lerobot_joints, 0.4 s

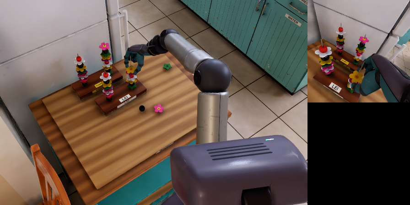R joints 33 44 15 72 38 47 -49, 673 -116 166, -3 38 -93, 98 17 4, 22, tips 15 20 124, 15 70 125, 6 45 66, -10 42 59, -21 40 54. Torso joints 665. Base. Camera -91 335 1141, 47 -35 -81, -58 -82 2
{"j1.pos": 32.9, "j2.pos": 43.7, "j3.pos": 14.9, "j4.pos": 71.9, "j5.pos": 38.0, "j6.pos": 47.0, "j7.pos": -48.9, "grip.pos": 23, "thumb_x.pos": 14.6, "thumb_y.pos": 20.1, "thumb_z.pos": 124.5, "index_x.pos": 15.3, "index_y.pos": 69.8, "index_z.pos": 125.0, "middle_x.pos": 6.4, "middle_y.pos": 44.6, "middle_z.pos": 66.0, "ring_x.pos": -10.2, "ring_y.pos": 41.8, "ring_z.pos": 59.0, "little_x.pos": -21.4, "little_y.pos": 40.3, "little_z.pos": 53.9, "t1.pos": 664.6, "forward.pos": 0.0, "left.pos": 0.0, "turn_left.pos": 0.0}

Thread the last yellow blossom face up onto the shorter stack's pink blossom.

{"j1.pos": 33.4, "j2.pos": 44.6, "j3.pos": 14.5, "j4.pos": 70.7, "j5.pos": 37.9, "j6.pos": 47.5, "j7.pos": -48.7, "grip.pos": 29, "thumb_x.pos": 14.7, "thumb_y.pos": 15.3, "thumb_z.pos": 124.4, "index_x.pos": 15.4, "index_y.pos": 74.3, "index_z.pos": 125.1, "middle_x.pos": 6.5, "middle_y.pos": 44.6, "middle_z.pos": 65.9, "ring_x.pos": -10.3, "ring_y.pos": 42.1, "ring_z.pos": 58.6, "little_x.pos": -21.0, "little_y.pos": 40.2, "little_z.pos": 53.9, "t1.pos": 664.6, "forward.pos": 0.0, "left.pos": 0.0, "turn_left.pos": 0.0}
